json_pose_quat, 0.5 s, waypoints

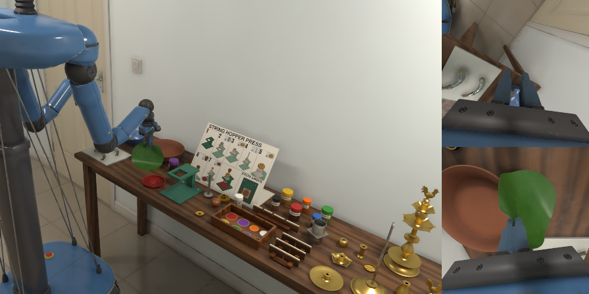R 528 -179 106, 13 -1 -99, -99 7 -13, 3. L 492 242 192, 32 2 -95, 88 36 31, 20. Base. Camera -865 -1332 965, 80 42 -43, 50 -86 9
{"right": {"position": [0.528, -0.179, 0.106], "rotation": [0.046, -0.680, 0.730, -0.048], "gripper": 0.003}, "left": {"position": [0.492, 0.242, 0.192], "rotation": [0.130, 0.557, 0.814, 0.100], "gripper": 0.020}, "base": [0.000, 0.000, 0.000]}

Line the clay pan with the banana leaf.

{"right": {"position": [0.639, -0.186, 0.097], "rotation": [0.123, -0.671, 0.719, -0.135], "gripper": 0.000}, "left": {"position": [0.493, 0.242, 0.191]}}
